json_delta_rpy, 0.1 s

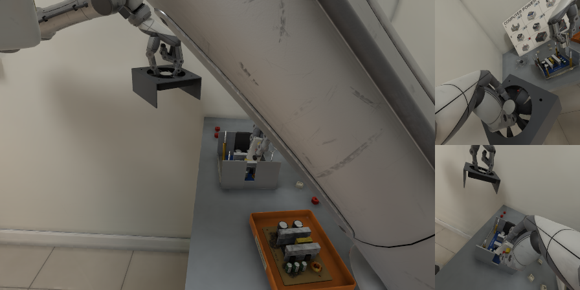R 487 -193 125, -16 20 -97, 75 66 2, 13, tips 16 35 134, 25 64 135, 7 64 135, -11 47 60. L 530 163 208, 0 0 -100, -83 56 0, 22, tips 14 -24 134, 16 -75 135, 7 -49 67, -11 -47 60. Base. Camera -1 -447 438, 69 52 -50, 63 -77 7

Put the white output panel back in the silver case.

{"right": {"grip": 0.00}, "left": {"grip": 0.07}}
